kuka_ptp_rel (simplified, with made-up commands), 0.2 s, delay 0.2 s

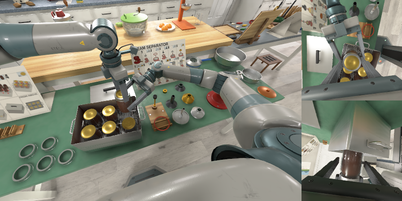R joints 60 39 -74 95 -40 62 -84, 504 -4 189, -41 88 -26, -91 -42 0, 100. L joints 99 16 -92 109 -82 87 -161, 507 -9 246, 0 0 -100, -96 -28 0, 73. Torso joints 696. Base. Camera 128 -25 653, 58 -19 -79, -32 -95 0

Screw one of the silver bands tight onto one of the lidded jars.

R: PTP_REL {A1 0.17, A2 0.56, A3 0.42, A4 -0.82, A5 0.55, A6 1.35, A7 -0.51}
L: GRIP(62.6)
